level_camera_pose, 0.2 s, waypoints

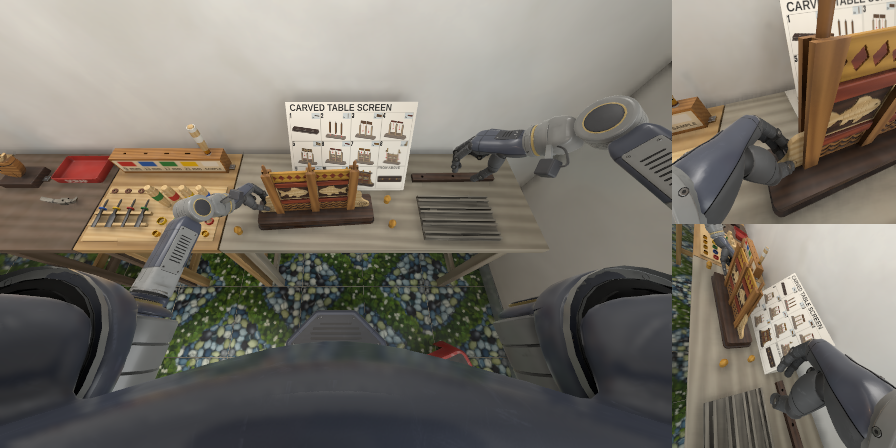R 328 436 380, -3 100 7, -75 -7 66, 32, tips 15 23 125, 24 70 125, 6 70 125, -10 41 66, -21 40 59. L -233 635 408, 51 86 4, 4 2 -100, 4, tips 15 -36 125, 24 -56 125, 6 -55 125, -10 -43 56, -22 -42 51. Base. Head 0 62. Camera 709, 0 88 47, 100 0 0
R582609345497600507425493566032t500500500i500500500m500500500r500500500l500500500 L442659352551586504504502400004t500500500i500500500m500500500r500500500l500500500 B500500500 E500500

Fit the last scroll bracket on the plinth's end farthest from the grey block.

R587619355502600509435494576038t500496500i500503500m500503500r500500498 L440656352552585504504502400008t500502500i500497500m500497500l501502501 B501500500
